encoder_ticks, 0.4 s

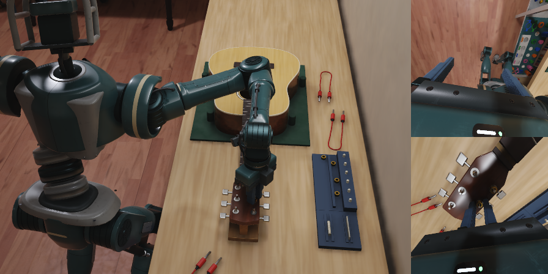R joints 107 54 67 114 -103 -94 126, -87 -557 109, 0 0 -100, 89 -46 0, 18. L joints -3 133 40 103 -38 105 -142, 308 281 344, 0 0 -100, 0 -100 0, 110. Torso joints 263. Base. Camera -1027 -720 1119, 73 23 -65, 28 -96 -2
3266,2667,2815,3350,881,984,3481,18,2014,3558,2507,3225,1616,3248,437,110,263,0,0,2048

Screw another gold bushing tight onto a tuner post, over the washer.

3267,2669,2786,3341,870,957,3483,28,2014,3557,2507,3225,1616,3248,437,110,263,0,0,2048
